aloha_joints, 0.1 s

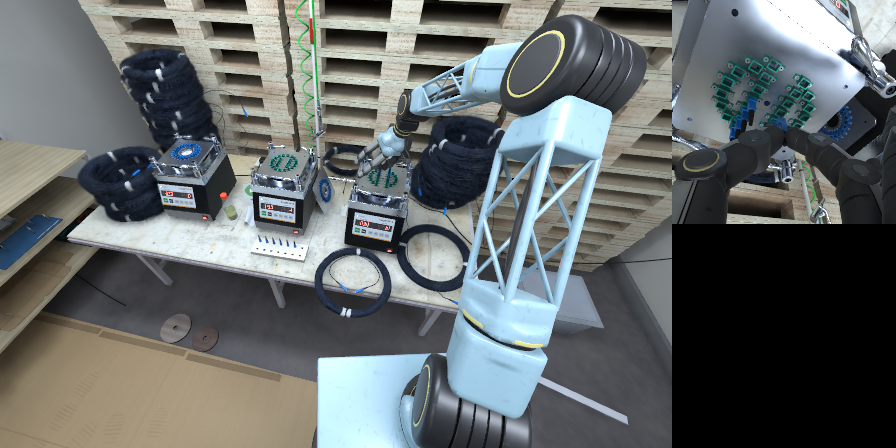R joints 23 40 27 90 -9 40 -101, 852 -9 344, 24 18 -95, -25 96 12, 0, tips 0 -12 176, 30 102 174, 0 10 178, -30 95 176. Torso joints 586. Base. Head -2 50. Camera 18 200 989, 65 -2 -76, -4 -100 0
[0.405, 0.697, 0.477, 1.575, -0.154, 0.695, -1.761, 0.00, 0.000, -0.012, 0.176, 0.030, 0.102, 0.174, 0.000, 0.010, 0.178, -0.030, 0.095, 0.176, 0.586, 0.000, 0.000, 0.000, -0.036, 0.865]

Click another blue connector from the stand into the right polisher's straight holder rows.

[0.410, 0.705, 0.483, 1.572, -0.156, 0.696, -1.778, 0.00, 0.000, 0.000, 0.171, 0.030, 0.108, 0.170, 0.000, -0.007, 0.170, -0.030, 0.094, 0.176, 0.586, 0.000, 0.000, 0.000, -0.036, 0.865]
